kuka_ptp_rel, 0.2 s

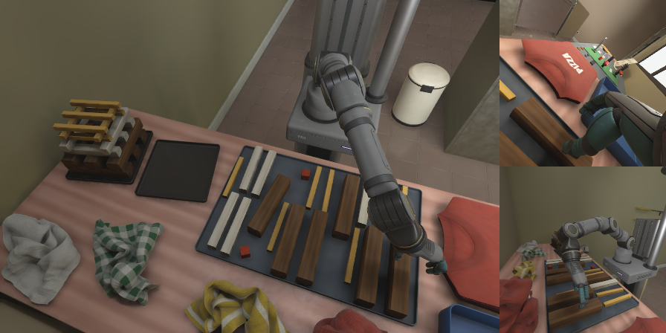R joints -8 57 28 47 12 65 -73, 558 292 106, 0 0 -100, 0 100 0, 53, tips 13 7 105, 18 72 106, 3 72 105. Torso joints 536. Base. Camera 904 56 790, -56 -23 -80, -34 94 -3

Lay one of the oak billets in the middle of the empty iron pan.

PTP_REL {A1 0.23, A2 1.59, A3 0.00, A4 1.07, A5 -0.01, A6 -2.16, A7 -1.33}
GRIP(53.1)
